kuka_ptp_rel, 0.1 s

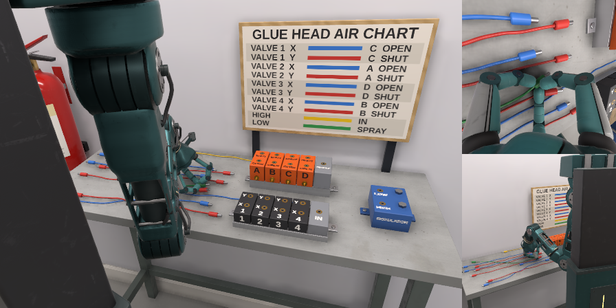R joints -40 3 124 -6 -94 142, 391 153 3, 28 -38 -88, -42 -87 24, 10, tips 0 -15 135, 9 5 132, -13 7 135. Torso joints 645. Base. Camera -194 -362 534, 72 50 -48, 54 -84 -5

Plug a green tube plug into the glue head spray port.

PTP_REL {A1 0.28, A2 0.35, A3 2.00, A4 0.21, A5 -1.53, A6 0.26}
GRIP(0.0)
